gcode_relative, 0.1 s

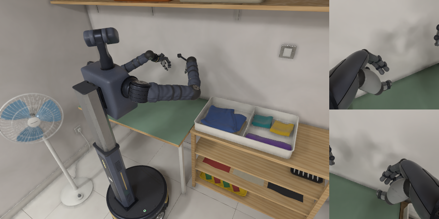R 699 -34 1111, 3 47 -88, 97 21 15, 21, tips 15 28 124, 21 65 125, 4 65 125, -13 65 121, -27 67 109. L 657 132 1111, 25 -23 -94, -96 -21 -20, 21, tips 15 -29 125, 23 -65 125, 6 -65 125, -10 -41 66, -21 -39 60. Base. Camera -480 -988 1880, 55 58 -60, 68 -73 -9

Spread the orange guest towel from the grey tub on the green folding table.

T2 G91 G1 X0.0 Y0.0 Z0.0 A0.0 B0.0 C0.0 S25.1
T2 M100 (thumb) 0.0 4.2 0.6
T2 M100 (index) -0.1 -5.1 0.9
T2 M100 (middle) 0.0 -2.6 0.7
T2 M100 (ring) 0.0 0.5 2.0
